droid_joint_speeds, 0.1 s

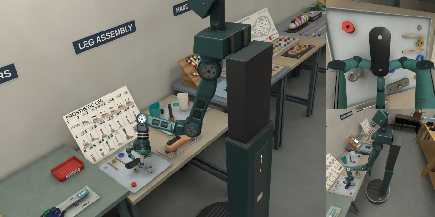R joints -30 12 92 39 -104 65, 401 271 62, 26 22 -94, 84 -54 11, 43, tips 0 -32 138, 26 15 136, -24 14 135. Torso joints 685. Base. Camera -703 992 1119, 65 -57 -50, -71 -69 -14

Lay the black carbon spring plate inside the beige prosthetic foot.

[0.03, -0.41, 0.64, -0.48, -0.20, -1.26, 0.82, 0.000, 0.000, 0.000, 0.000, 0.000, 0.000, -0.010, 0.005, 0.004, 0.000, 0.000, 0.000, 0.00]
